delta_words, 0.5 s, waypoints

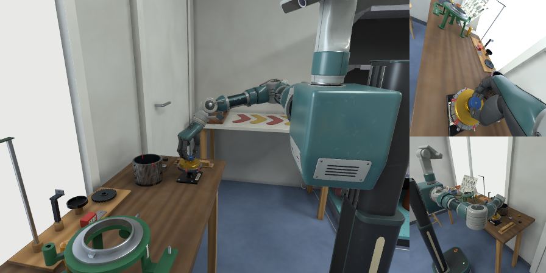R -62 370 930, -2 100 -4, -78 -4 -62, 22, tips 15 28 124, 24 64 125, 6 66 125, -10 43 56, -22 42 51. Base. Camera 469, 0 29 96, 100 0 0

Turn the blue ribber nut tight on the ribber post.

R up 1 near 1 cw 5 close 14t504519494i498490497m500489496r500499500l500500500 B500501500
